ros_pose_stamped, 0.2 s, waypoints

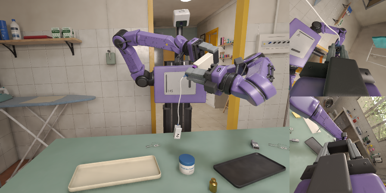R 447 104 399, 74 58 -34, 56 -25 79, 59. L 511 5 337, -62 -76 19, 56 -25 79, 19. Base. Camera 1096 -87 379, -97 -14 -21, -14 99 -4
right_pose: {position: {x: 0.4473, y: 0.1043, z: 0.3988}, orientation: {x: 0.553, y: 0.604, z: 0.566, w: 0.094}}
right_gripper: {position: 0.0592}
left_pose: {position: {x: 0.5113, y: 0.0046, z: 0.3375}, orientation: {x: 0.635, y: -0.013, z: -0.474, w: 0.610}}
left_gripper: {position: 0.0187}
base: {forward: 0.0000, left: 0.0000, turn_left: 0.000}

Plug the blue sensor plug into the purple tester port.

right_pose: {position: {x: 0.4469, y: 0.1041, z: 0.3988}, orientation: {x: 0.556, y: 0.602, z: 0.565, w: 0.095}}
right_gripper: {position: 0.0493}
left_pose: {position: {x: 0.5086, y: 0.0103, z: 0.3408}, orientation: {x: 0.636, y: -0.011, z: -0.472, w: 0.610}}
left_gripper: {position: 0.0000}
base: {forward: 0.0002, left: 0.0000, turn_left: -0.001}
